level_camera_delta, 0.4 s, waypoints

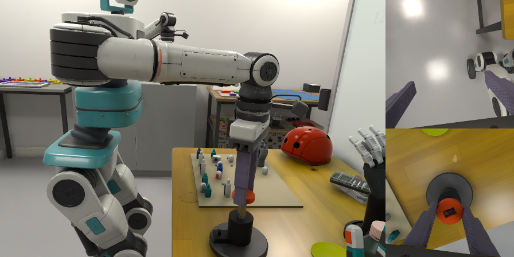R 123 297 521, 0 100 0, -45 0 -90, 47. L -119 157 1349, 0 100 0, 6 0 -100, 128. Base. Camera 432, 1 29 96, 100 -5 0

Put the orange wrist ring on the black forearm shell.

R501504501500500500490 L501500500 B500500500
